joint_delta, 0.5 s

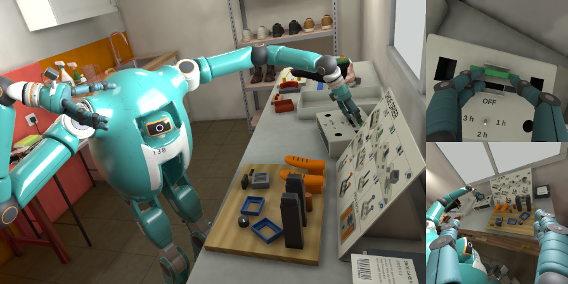R joints 37 67 48 137 -63 85 -53, 295 -225 445, 54 76 -37, 68 -65 -34, 126, tips 0 -75 146, 12 74 147, -12 74 147. L joints 66 82 -60 73 -102 64 -31, 569 572 99, 33 22 -92, 73 -68 10, 45, tips 0 32 145, 12 -32 147, -12 -28 146. Torso joints 468. Base. Camera 1031 -526 644, -69 57 -44, 70 69 -20

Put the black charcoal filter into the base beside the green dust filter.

L511533506584485529542511t500505500i500496499m500491500 B500500500
